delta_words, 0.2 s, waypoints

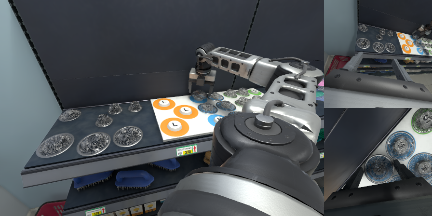R 194 303 620, 11 95 29, 93 1 -38, 87. L -280 125 93, 7 57 82, 99 -12 0, 83. Base. Head -58 33. Camera 1372, 0 54 84, 100 0 0

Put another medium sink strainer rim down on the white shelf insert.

R left 1 down 12 near 2 close 8 L right 0 B500500500
